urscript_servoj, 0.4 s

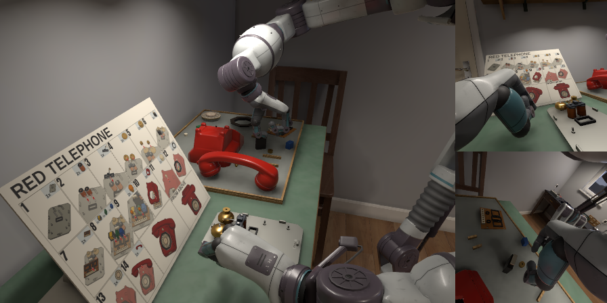R joints 73 63 -79 106 101 -101 -129, 451 -355 66, -5 1 -100, -99 13 5, 12, tips 24 35 133, 26 82 135, 9 54 93. L joints 49 37 -46 79 125 -29 -56, 772 83 56, 14 -71 -69, -70 42 -57, 0, tips 30 -53 101, 26 -59 153, 8 -54 93. Torso joints 523. Base. Camera 924 523 503, -31 -84 -44, -94 34 1
servoj([1.2795, 1.0986, -1.3866, 1.8465, 1.7656, -1.7687, -2.2599]) # right
rq_move(229) # right
set_thumb([0.024, 0.035, 0.133]) # right
set_index([0.026, 0.082, 0.135]) # right
set_middle([0.009, 0.054, 0.093]) # right
servoj([0.8555, 0.6393, -0.8042, 1.3818, 2.1852, -0.5106, -0.9734]) # left
rq_move(255) # left
set_thumb([0.030, -0.053, 0.101]) # left
set_index([0.026, -0.059, 0.153]) # left
set_middle([0.008, -0.054, 0.093]) # left
set_torso([0.523])
set_base([0.000, 0.000, 0.0000])

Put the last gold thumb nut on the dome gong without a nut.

servoj([1.2651, 1.0922, -1.3923, 1.8326, 1.7488, -1.7577, -2.2687]) # right
set_index([0.025, 0.081, 0.135]) # right
set_thumb([0.030, -0.055, 0.100]) # left
set_index([0.025, -0.061, 0.154]) # left
set_base([0.000, 0.000, -0.0003])
